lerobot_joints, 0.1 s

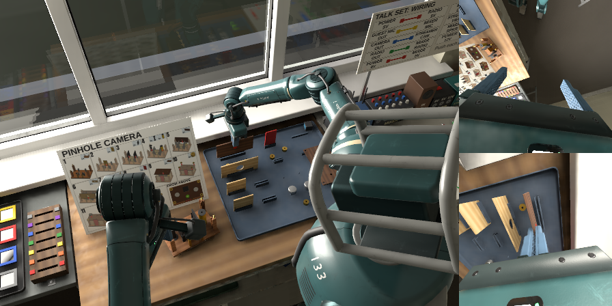R joints 75 67 -105 66 -84 61 -38, 447 -539 104, 1 -1 -100, 59 -81 1, 3. L joints 122 34 -79 93 -60 115 -112, 391 147 566, 0 0 -100, 0 100 0, 110. Torso joints 499. Base. Camera 171 393 1226, 19 -60 -77, -96 -28 -2
{"right_j1.pos": 75.2, "right_j2.pos": 67.3, "right_j3.pos": -105.3, "right_j4.pos": 66.2, "right_j5.pos": -83.8, "right_j6.pos": 60.7, "right_j7.pos": -37.6, "right_grip.pos": 3, "left_j1.pos": 121.6, "left_j2.pos": 34.4, "left_j3.pos": -79.2, "left_j4.pos": 93.1, "left_j5.pos": -59.7, "left_j6.pos": 115.3, "left_j7.pos": -111.7, "left_grip.pos": 100, "t1.pos": 499.0, "forward.pos": 0.0, "left.pos": 0.0, "turn_left.pos": 0.0}

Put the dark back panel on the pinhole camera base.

{"right_j1.pos": 79.7, "right_j2.pos": 74.0, "right_j3.pos": -105.1, "right_j4.pos": 81.2, "right_j5.pos": -89.3, "right_j6.pos": 64.5, "right_j7.pos": -29.1, "right_grip.pos": 0, "left_j1.pos": 121.6, "left_j2.pos": 34.5, "left_j3.pos": -79.2, "left_j4.pos": 93.1, "left_j5.pos": -59.8, "left_j6.pos": 115.3, "left_j7.pos": -111.8, "left_grip.pos": 100, "t1.pos": 499.1, "forward.pos": 0.2, "left.pos": 0.0, "turn_left.pos": 0.0}
